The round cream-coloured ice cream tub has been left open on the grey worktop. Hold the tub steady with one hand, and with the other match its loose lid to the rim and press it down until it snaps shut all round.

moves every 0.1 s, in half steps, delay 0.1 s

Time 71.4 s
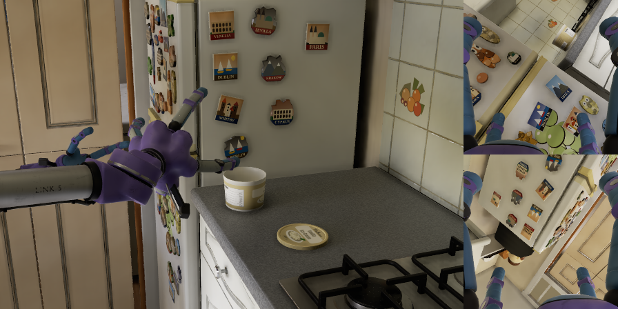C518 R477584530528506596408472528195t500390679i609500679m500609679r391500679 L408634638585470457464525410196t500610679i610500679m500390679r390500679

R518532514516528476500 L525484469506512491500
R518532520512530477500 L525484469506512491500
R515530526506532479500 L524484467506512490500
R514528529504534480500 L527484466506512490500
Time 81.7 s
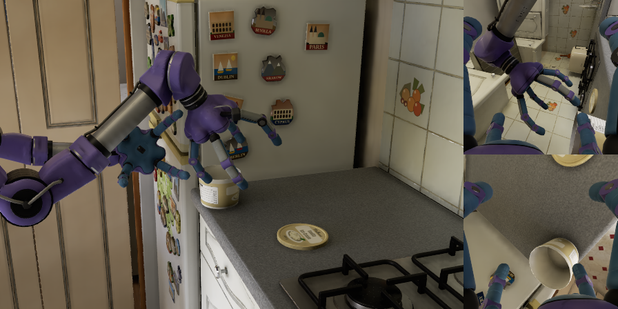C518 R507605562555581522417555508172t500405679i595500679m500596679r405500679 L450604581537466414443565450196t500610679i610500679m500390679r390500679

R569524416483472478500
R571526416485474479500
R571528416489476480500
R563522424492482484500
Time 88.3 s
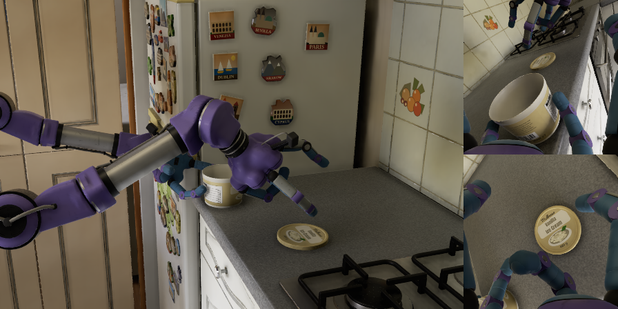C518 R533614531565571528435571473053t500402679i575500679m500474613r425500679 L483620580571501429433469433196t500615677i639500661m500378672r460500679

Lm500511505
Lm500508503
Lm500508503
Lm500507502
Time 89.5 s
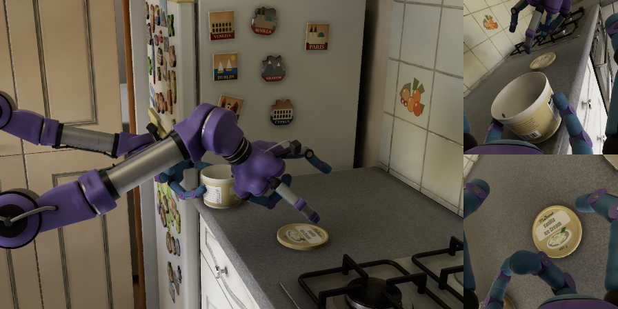C518 R535620532565571528435571473054t500400679i575500679m500474613r425500679 L483620580571501429433469433196t500616677i639500661m500392678r460500679

R518572509
R512562507
R507548505
R504532502
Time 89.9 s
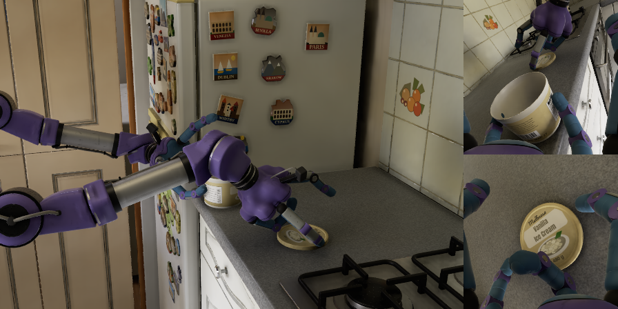C518 R538634534565571528435571473054t500400679i575500679m500474613r425500679 L483620580571501429433469433196t500616677i639500661m501392678r460499679

R500518500
R498510499
hold
Rr500501500
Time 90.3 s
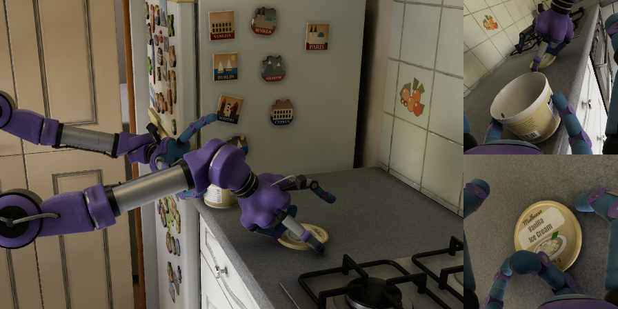C518 R539637534565570528435571473054t500400679i575499679m500474613r425499679 L483620580571501429433469433196t500616677i639500661m501392678r460499679

Ri499503500r500502500
Ri499504499r500503500
R500504500i499505499r500504500
R500502500
R500500500i499504500
hold
Ri500498501r500499500
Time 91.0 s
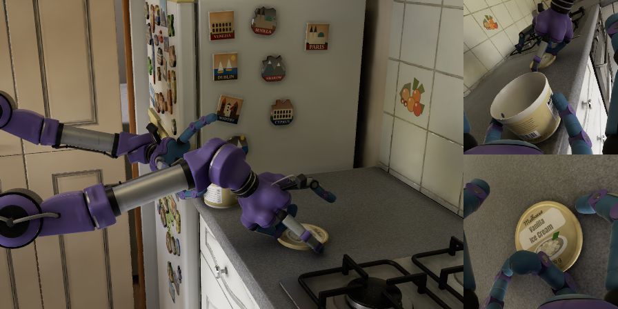C518 R539637534565570528435571473054t500400679i574502678m500474613r425502679 L483620580571501429433469433196t500616677i639500661m501392678r460499679

Ri499496501r500497500
Ri499495501r500496500
Ri494499500r507499500
Ri493501500r507501500
Ri493502500r507502500
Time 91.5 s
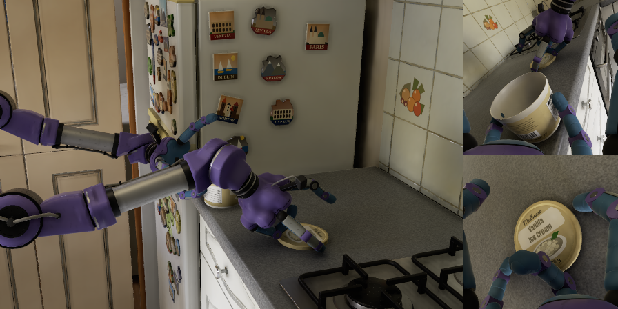C518 R539637534565571528435571473054t500400679i573498679m500474613r427498679 L483620580571501429433469433196t500616677i639500661m501392678r460499679

Ri494502500r506501500
Ri494502500r505501500
Ri494503499r505500500
Ri493503499r505500500
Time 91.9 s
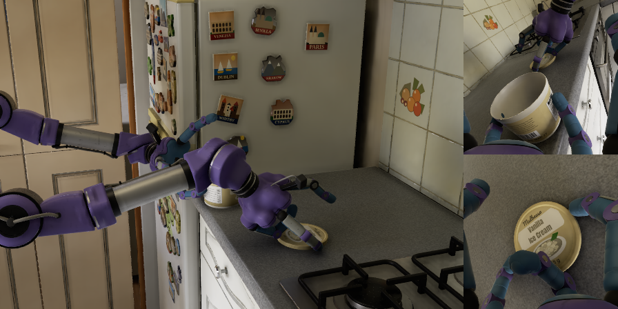C518 R539637534565571528435571473054t500400679i566499679m500474613r434500679 L483620580571501429433469433196t500616677i639500661m501392678r460499679

hold
Ri495502500r505501500
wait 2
R500498500t500499500i497501500
R498492499
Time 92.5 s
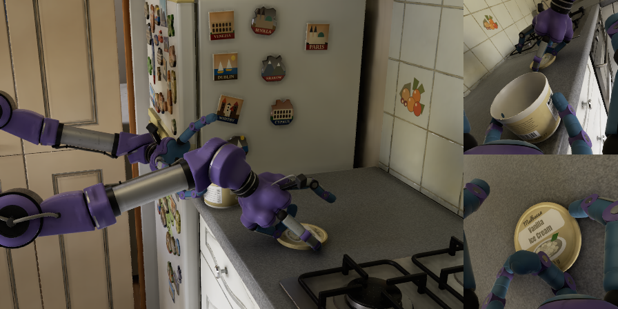C518 R539637534565571528435571473054t500400679i564501679m500474613r434500679 L483620580571501429433469433196t500616677i639500661m501392678r460499679

R495478502
R491464505i496499500
R481444514500496500500
R472430521500490500500
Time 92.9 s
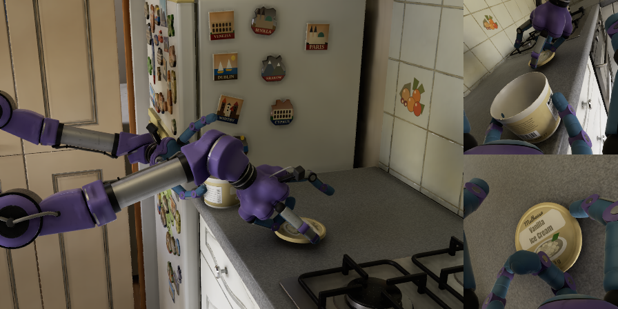C518 R537632535565571528435571473055t500399679i565501679m500474613r435501679 L483620580571501429433469433196t500616677i639500661m501392678r460499679

R458424530500484500500
R446430538500480500500
R434448546499476502500
R426464554499472502500
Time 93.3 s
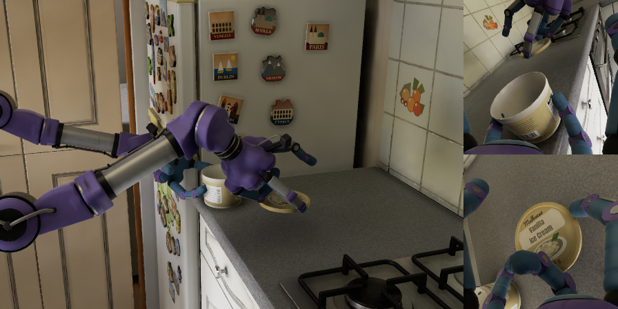C518 R527617542562570535439571465055t500399679i565500679m500474613r435501679 L483620580571501429433469433196t500616677i639500661m501392678r460499679

R420480558500470500500
R418488559502470501500
R418496559501472503500
R418500559501476503500
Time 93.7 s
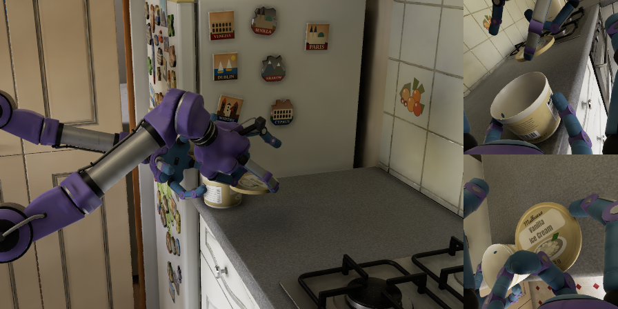C518 R510612555554570547448571453055t500399679i565500679m500474613r435501679 L483620580571501429433469433196t500616677i639500661m501392678r460499679

R417504561501480503500
R418504559499484502500
R432504550499490502500
R451504536
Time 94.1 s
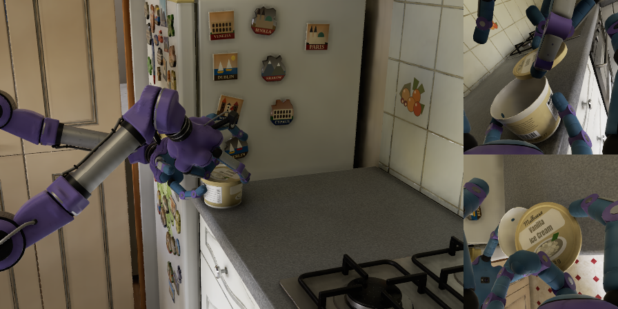C518 R493613567547571553454571447055t500399679i565500679m500474613r435501679 L483620580571501429433469433196t500616677i639500661m501392678r460499679

R475502520
hold
hold
hold
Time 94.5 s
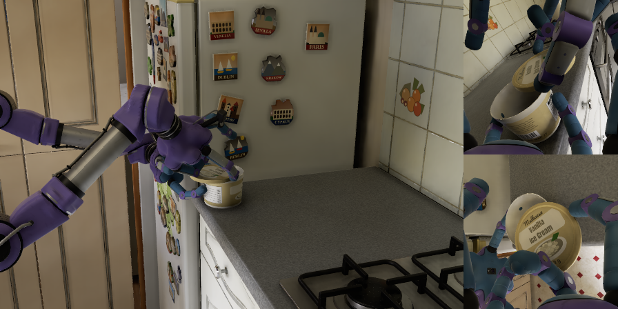C518 R488613570546571553454571446055t500399679i565500679m500474613r435501679 L483620580571501429433469433196t500616677i639500661m501392678r460499679

R504500510
R508500523
R513500538
R517498544
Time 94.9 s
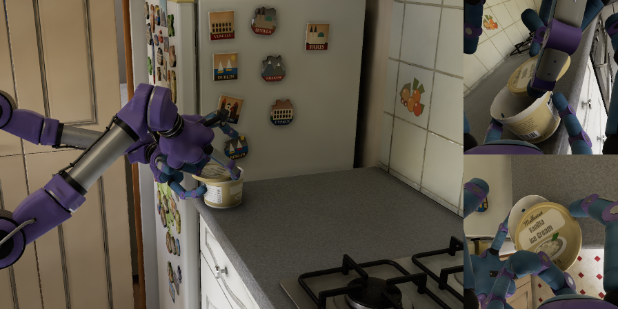C518 R489614574546571553454570446055t500399679i565500679m500474613r435501679 L483620580571501429433469433196t500616677i639500661m501392678r460499679

R518500546
R516502541
R510508528
R505512515
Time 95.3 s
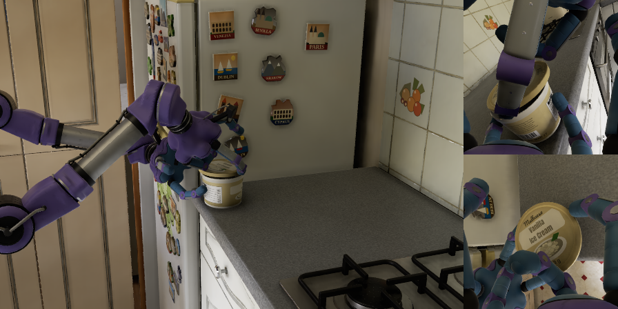C518 R493614583546571553454570446055t500399679i565500679m500474613r435501679 L483620580571501429433469433196t500616677i639500661m501392678r460499679

R502516505
R500514500
R500510500
R500506500
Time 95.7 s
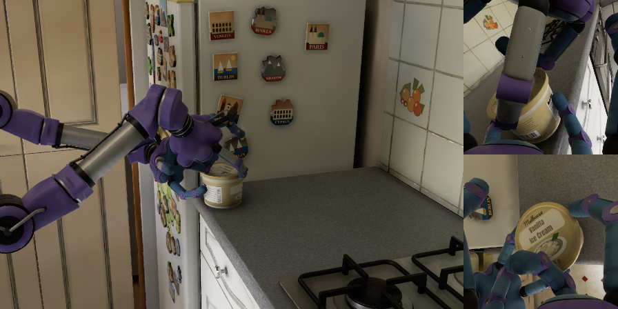C518 R493617584546571553454570446055t500399679i565500679m500474613r435501679 L483620580571501429433469433196t500616677i639500661m501392678r460499679

R500504500
hold
hold
Rt500507501i504500500r496500500
hold
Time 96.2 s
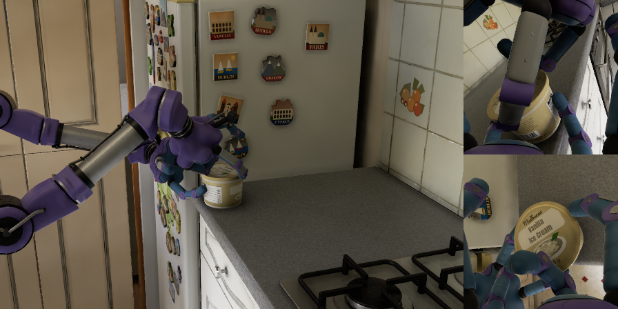C518 R493617584546571553454570446055t500399679i565500679m500474613r435500679 L483620580571501429433469433196t500616677i639500661m501392678r460499679

Rt500503501i504500500r496500500
Rt500503501i504500500r496500500
Rt500503501i504500500r496500500
Rt500503501i504500500r496500500
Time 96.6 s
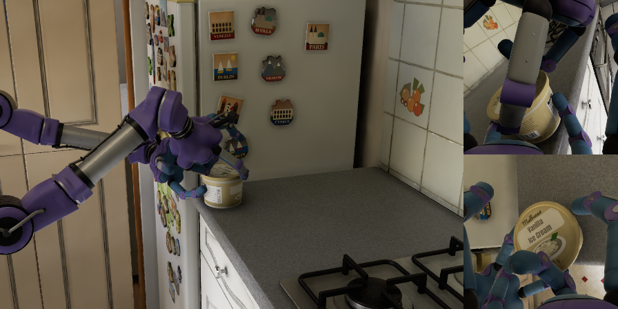C518 R493618584546571553454570446048t500406680i570500679m500474613r430500679 L483620580571501429433469433196t500616677i639500661m501392678r460499679

Rt500503501i504500500r496500500
Rt500503501i504500500r496500500
Rt500503501
Rt500503501i503500499r497500499
Rt500503501
Rt500503501
Rt500524503i501500500r499500500
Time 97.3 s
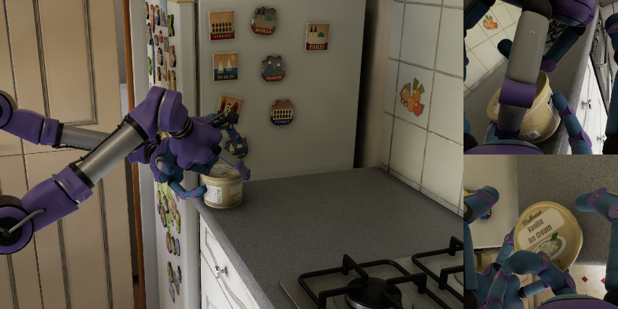C518 R493618584546571553454570446042t500413682i576500679m500474613r424500679 L483620580571501429433469433196t500616677i639500661m501392678r460499679

R501498503t500525503
R501496503t500524502
R503496503t500523500
R503496503t500523498
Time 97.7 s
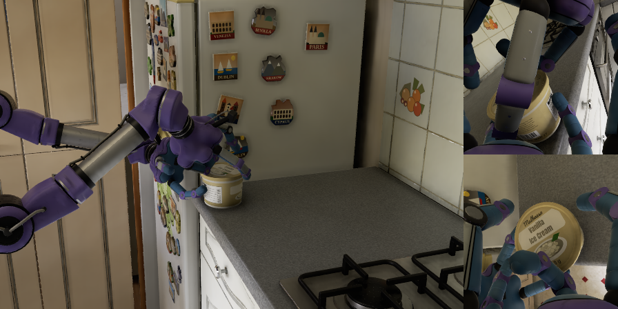C518 R494617584546571553454570446016t500438686i577500679m500474613r423500679 L483620580571501429433469433196t500616677i639500661m501392678r460499679

R502496505t500524497
R502496505t500523496
R503496503t500522495
R503496503t500522493
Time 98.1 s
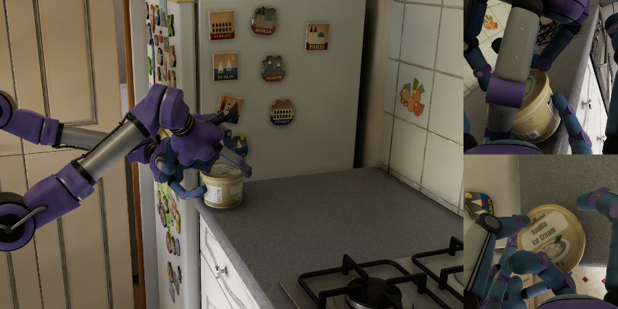C518 R494616585546571553454570446000t500469683i577500679m500474613r423500679 L483620580571501429433469433196t500616677i639500661m501392678r460499679

R503496503t500522491
R503496503t500522490
R503498503
R503498503
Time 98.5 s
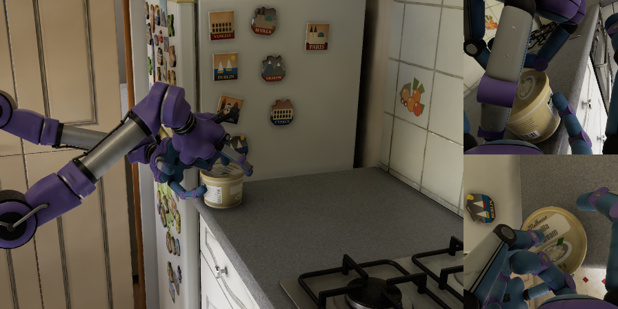C518 R495616586546571553454570446000t500498673i577500679m500474613r423500679 L483620580571501429433469433196t500616677i639500661m501392678r460499679

R502500505
Rt500501499
R501506503
R500512500
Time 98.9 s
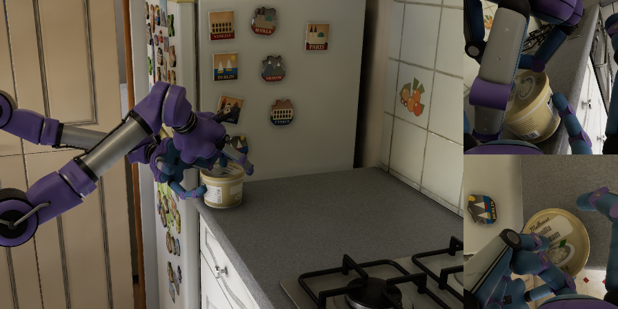C518 R495615587546571553454570446000t500504669i577500679m500474613r423500679 L483620580571501429433469433196t500616677i639500661m501392678r460499679

R500518500
R501518498
R501522498500500500500t500503497
R501528498t500506494
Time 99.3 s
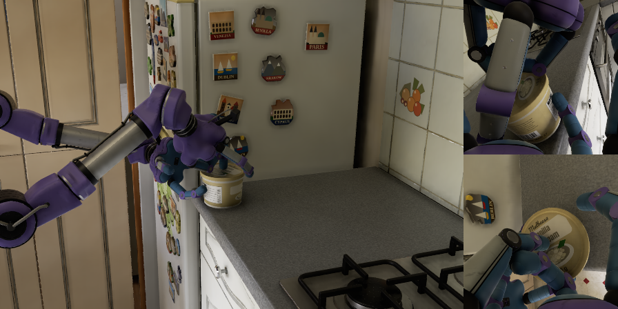C518 R495617587546570554454571447000t500504669i577500679m500474613r423500679 L483620580571501429433469433196t500616677i639500661m501391678r460498679

R501534498t500508492
R501538498t500510490
R501542498t500512488
R501544498t500514488
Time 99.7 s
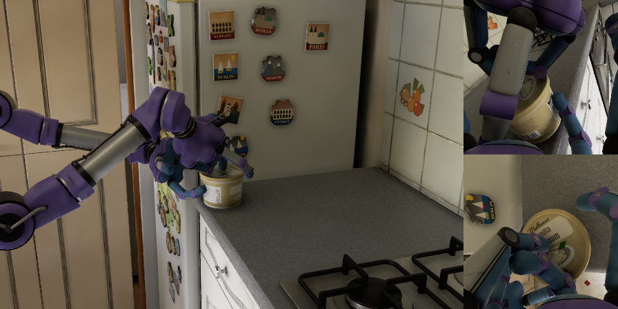C518 R495617587547569555455572447000t500505666i577500679m500474613r423500679 L482620580571501429433469433196t500616677i639500661m501392678r460499679

Rt500515489
R500542496t500515491
R500530496t500513495
R500516496t500512495
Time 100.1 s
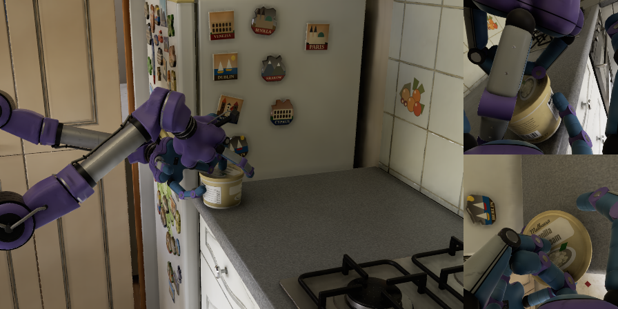C518 R496617587547569555455572448000t500508665i577500679m500474613r423500679 L482620580571501429433469433196t500616677i639500661m501392678r460499679

R499500497t500509495
R502480496t500507494
R504450484t500503495 Lm498504500r501501499
R508426471t500497499 Lm497504501
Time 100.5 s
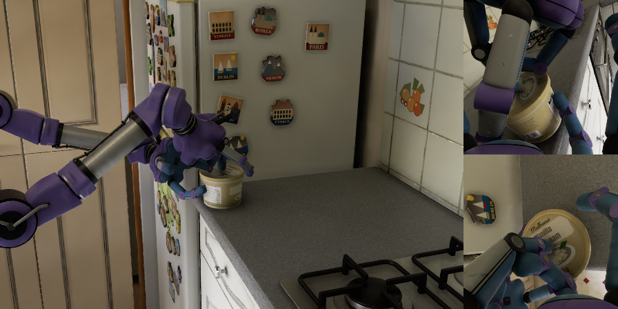C518 R495616587546571554454571446000t500511666i577500679m500477612r423500679 L483620580571501429433469433196t500616677i639500661m501393678r460500679

R510430448t500495503 Lm496505501
R514442432t500495504 Lm496508502r502499499
R519454421 Lm497509502r503497498
R518456423 Lm499511503r504495499
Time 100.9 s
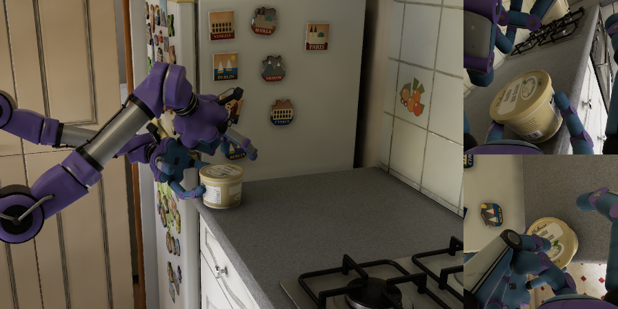C518 R498602577546571553454571446000t500506668i577500679m500475613r423500679 L483620580571501429433470433196t500616677i639500661m499394678r459502679

R515464437
R509474456
R505488478 Lm501503501r501497501
Lm502505501r501495500
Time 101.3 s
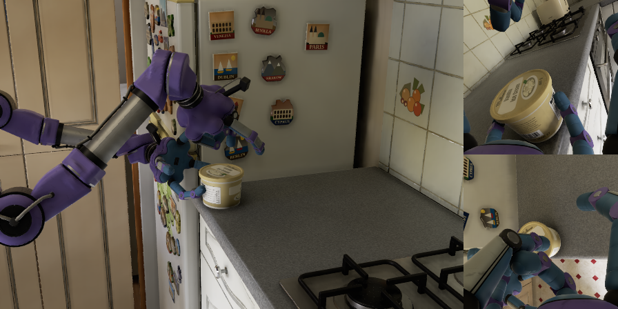C518 R501594563546571554454571446000t500505669i577500679m500475613r423500679 L483620580571501429433469433196t500616677i639500661m499396679r460502679

Lm502506501r502493500
Lm502508502r503492499
R500500500 Lm501495499r503492498
Lm500488496
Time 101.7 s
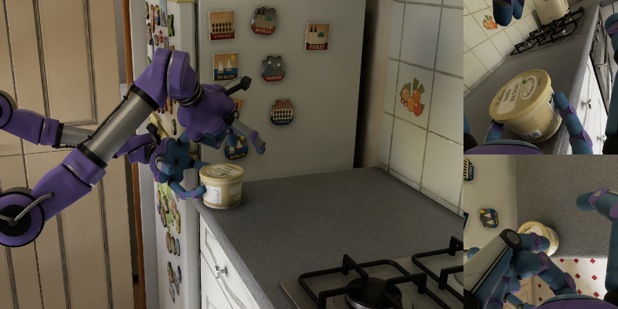C518 R501594562546571554454571446000t500505669i577500679m500475613r423500679 L483620580571501429433469433196t500616677i639500661m501394678r460500679

Lm499488495
Lm498488495r501498499
Lm499488494r499503500
L500500500m500488494r498508501
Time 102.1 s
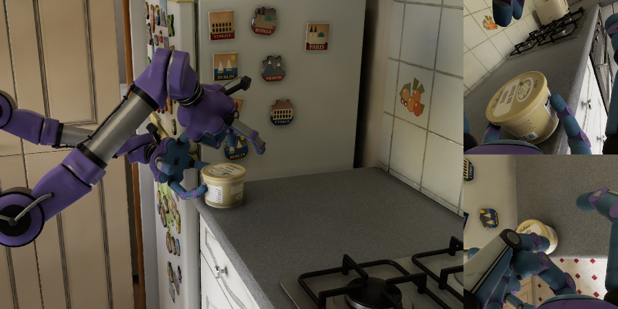C518 R501593562546571554454571446000t500505669i577500679m500475613r423500679 L483620580571501429433469433196t500616677i639500661m501381673r462495678

Lm500490494r498508501
Lm500491494r499503501
Lr500498500
hold
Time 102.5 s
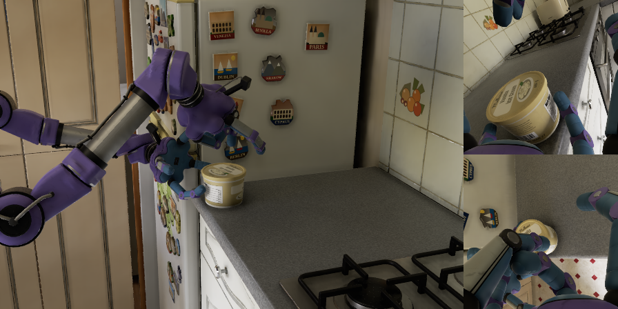C518 R501593562546571554454571446000t500505669i577500679m500475613r423500679 L483620580571501429433469433196t500616677i639500661m500368666r460503679

Lt500499500
hold
hold
Rt500469509i469500500m500535550r531500500 L489498500503504493500
Rt500440510i481500500m500576563r519500500 L477494499506506481500
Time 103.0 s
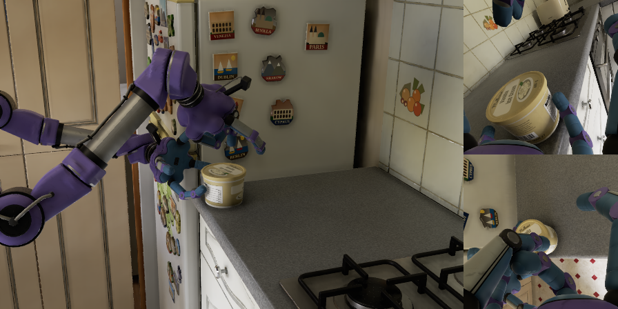C518 R501593562546571554454571446000t500504669i576500679m500475615r424500679 L483620580570500429432470433196t500615677i639500661m500365664r460500679

Rt500432508i499500500m500583552r501500500 L465492501506508470500
Rt500443501i524500499m500575521r476500499 L455490499506510464500
Rt500456499i535500500m500560506r466500500 L447488502507512455500
Rt500462498i538500499m500550501r463500499 L440490504510510450500
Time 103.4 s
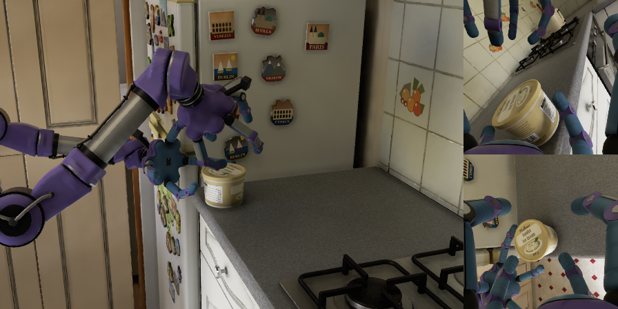C518 R501594562546571554454571446120t500425680i574500680m500565678r426500680 L475617580564489424424490436196t500615677i639500661m500365664r460500679

Rt500474500i530500499m500536500r470500499 L436490509508508447500
Rt500487500m500519499 L433492510508506447500
Rt500494500 L435492510508504449500
Rt500496499i501500500 L440494510507502451500
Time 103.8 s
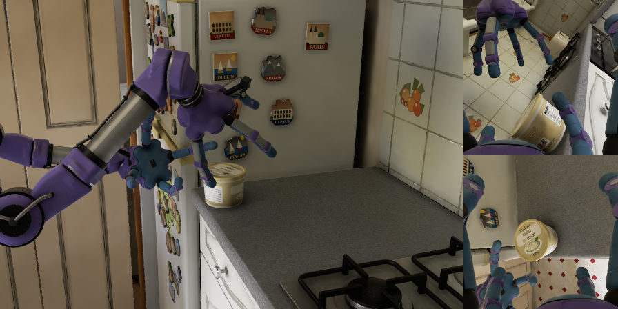C518 R501594562546571554454571446195t500393679i610500679m500610679r390500679 L461615581554473420423524440196t500615677i639500661m500365664r460500679

L449496509507500457500
Rt500499500 L458498507505500467500
Rt500501500 L474498505501500481500
hold
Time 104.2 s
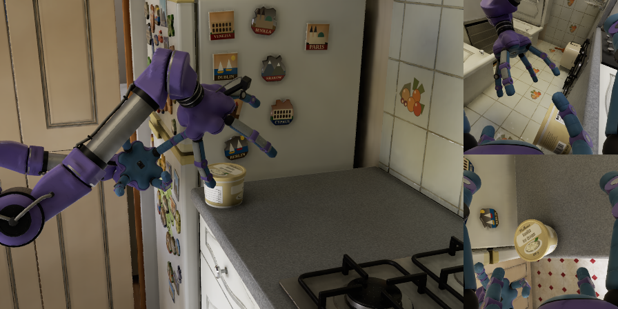C518 R501593562546571554454571446195t500389679i610500679m500610679r390500679 L451614583545463419433546442196t500615677i639500661m500365664r460500679

Rt500501500
hold
hold
hold
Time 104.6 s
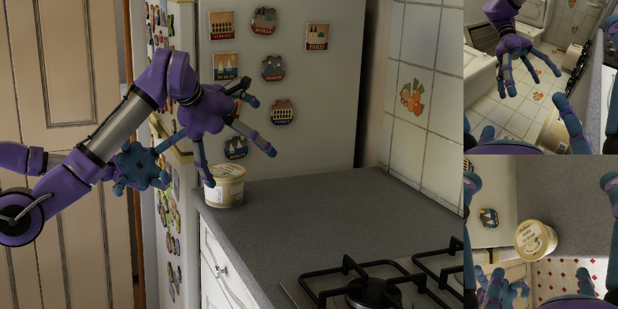C518 R501593562546571554454571446195t500390679i610500679m500610679r390500679 L450614583545462419434547442196t500615677i639500661m500365664r460500679

hold
hold
hold
hold
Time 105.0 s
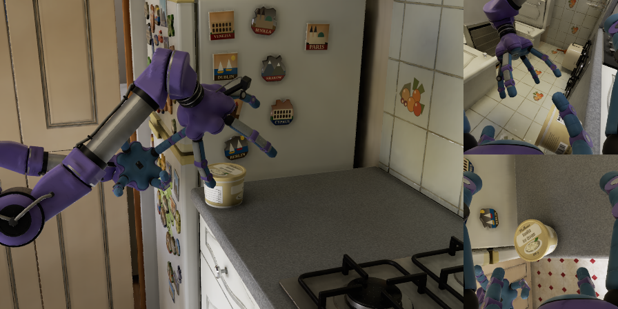C518 R501593562546571554454571446195t500390679i610500679m500610679r390500679 L450614583545462419434547442196t500615677i639500661m500365664r460500679

hold
hold
hold
hold
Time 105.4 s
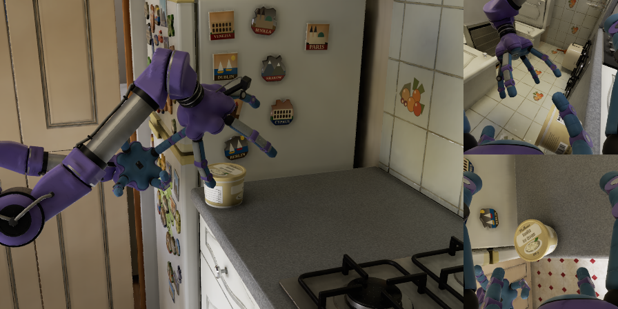C518 R501593562546571554454571446195t500390679i610500679m500610679r390500679 L450614583545462419434547442196t500615677i639500661m500365664r460500679

done
